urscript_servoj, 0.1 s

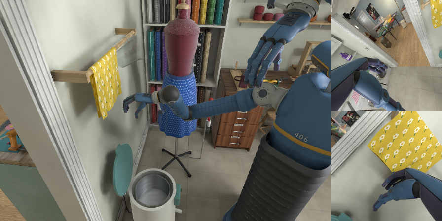R joints 32 51 1 121 4 -97 43, 669 -624 1157, 39 -39 -83, 58 -59 55, 49, tips 15 9 144, 23 73 142, 6 73 142, -10 73 138. L joints 143 19 -87 92 104 -97 74, 530 -82 1536, 0 0 -100, -100 0 0, 116, tips 15 27 139, 23 -111 142, 6 -111 142, -11 -111 137. Torso joints 370. Camera 1048 139 1755, -51 -64 -57, -79 62 0
servoj([0.5640, 0.8871, 0.0167, 2.1114, 0.0635, -1.6924, 0.7563]) # right
rq_move(148) # right
set_thumb([0.015, 0.009, 0.144]) # right
set_index([0.023, 0.073, 0.142]) # right
set_middle([0.006, 0.073, 0.142]) # right
set_ring([-0.010, 0.073, 0.138]) # right
servoj([2.4950, 0.3369, -1.5260, 1.6076, 1.8078, -1.6852, 1.2910]) # left
rq_move(0) # left
set_thumb([0.015, 0.027, 0.139]) # left
set_index([0.023, -0.111, 0.142]) # left
set_middle([0.006, -0.111, 0.142]) # left
set_ring([-0.011, -0.111, 0.137]) # left
set_torso([0.370])

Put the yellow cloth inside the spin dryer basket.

servoj([0.6962, 0.8894, -0.0175, 2.1193, 0.0952, -1.7896, 0.7053]) # right
set_ring([-0.010, 0.074, 0.138]) # right
